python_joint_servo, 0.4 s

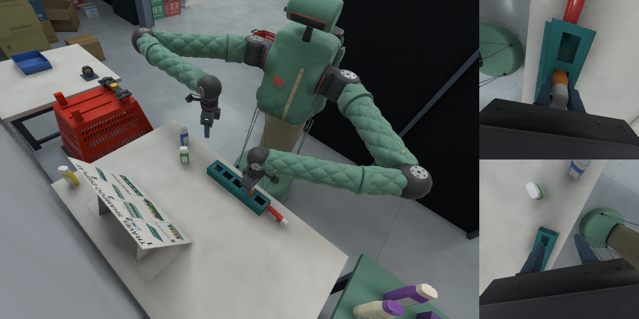R joints 95 49 -86 127 -84 94 -39, 602 -149 207, 0 0 -100, -89 -45 0, 58. L joints 91 44 -98 118 87 -83 158, 667 124 71, 0 0 -100, 99 -11 0, 26. Torso joints 598. Base. Camera 1187 278 891, -59 -26 -76, -53 84 12
right.servo_j([1.651, 0.859, -1.501, 2.213, -1.463, 1.640, -0.681])
right.gripper.move(0.058)
left.servo_j([1.589, 0.763, -1.718, 2.054, 1.513, -1.446, 2.750])
left.gripper.move(0.026)
torso.move(0.598)
base.move(0.000, 0.000, 0.000)

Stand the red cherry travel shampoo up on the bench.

right.servo_j([1.630, 0.912, -1.501, 2.125, -1.490, 1.645, -0.823])
left.servo_j([1.589, 0.775, -1.703, 2.058, 1.527, -1.435, 2.740])
left.gripper.move(0.058)
